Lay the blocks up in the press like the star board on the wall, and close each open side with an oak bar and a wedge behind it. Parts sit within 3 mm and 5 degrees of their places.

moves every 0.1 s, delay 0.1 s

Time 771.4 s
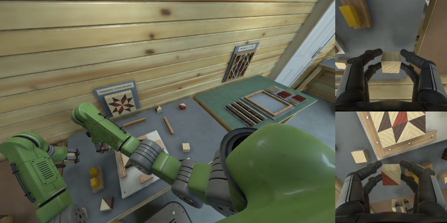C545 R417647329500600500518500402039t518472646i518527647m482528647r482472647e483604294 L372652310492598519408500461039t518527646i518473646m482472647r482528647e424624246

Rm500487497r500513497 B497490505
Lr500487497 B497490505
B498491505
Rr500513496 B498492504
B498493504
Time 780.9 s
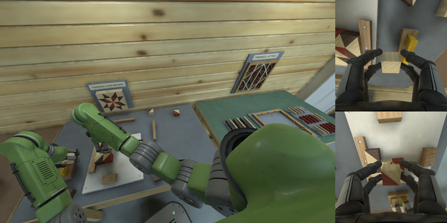C545 R418647329500600499518499402039t518472646i518527647m482528647r482472647e484604294 L372653310492598519408500461039t518527646i518473646m482472646r482528647e425624246

B497492504
B497491505
Rr500520494 B497491505
B498490505
B497490505
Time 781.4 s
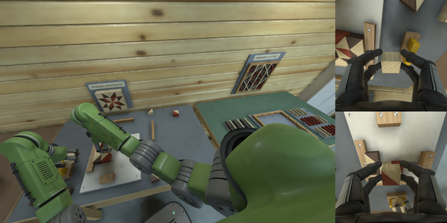C545 R417647329500600499518499402039t518472646i518527647m482528647r482472647e483604294 L372652310492598519408500461039t518527646i518473646m482472646r482528647e424624246

Lm500519494 B497490505
B497491505
B498491505
B498492505
B498493504
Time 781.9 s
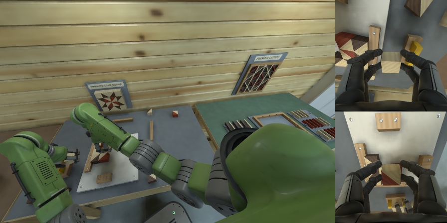C545 R417647329500600499518499402039t518472646i518527647m482528647r482472647e483604294 L372652310492598519408500461039t518527646i518473646m482472646r482528647e424624246

Lm500520494 B498494503
B498495502
B499497502
Rr500520493
B500499500
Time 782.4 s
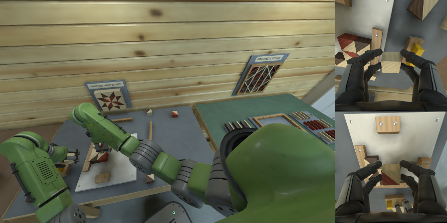C545 R417647329500600499518499402039t518472646i518527647m482528647r482472647e483604294 L372652310492598519408500461039t518527646i518473646m482472646r482528647e424624246

B499498500
Rm500481495
hold
hold
Rr500519494
